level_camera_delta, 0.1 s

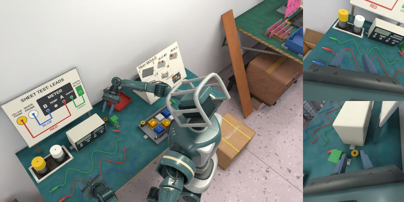R -238 1290 964, -29 65 -71, -93 0 38, 41. L -285 1223 467, -62 57 54, 64 -2 77, 53. Base. Camera 1362, 3 77 64, 100 -4 0

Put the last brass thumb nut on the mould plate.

R497506492500500501505 L500500500 B500500500
